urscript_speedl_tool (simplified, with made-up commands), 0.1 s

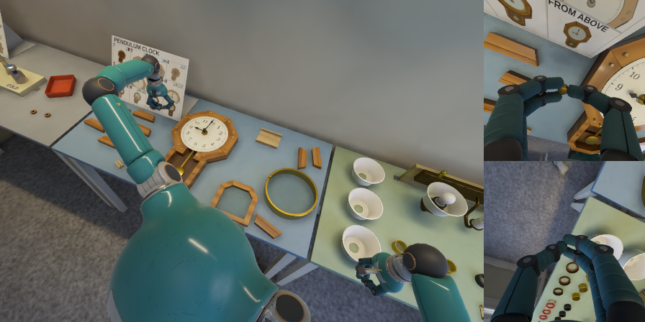R 408 707 94, -1 100 0, -5 0 100, 0, tips 0 -4 145, 12 6 146, -12 4 147. L -331 794 837, -1 100 0, 100 1 -6, 5, tips 0 12 129, 12 -9 130, -12 -11 131. Base. Camera 907, 6 82 57, 100 -7 0

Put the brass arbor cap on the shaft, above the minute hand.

right: speedl(in_tool([0.000, 0.000, 0.000, 0.00, 0.00, 0.00]), a=5)
right: rq_move(255)
right: set_thumb([0.000, 0.000, 0.000])
right: set_index([0.000, 0.000, 0.000])
right: set_middle([0.000, 0.000, 0.000])
left: speedl(in_tool([-0.072, 0.234, 0.030, 0.00, 0.00, 0.00]), a=5)
left: rq_move(251)
left: set_thumb([0.000, 0.000, 0.000])
left: set_index([0.000, 0.000, 0.000])
left: set_middle([0.000, 0.000, 0.000])
set_base([0.000, 0.000, 0.00])
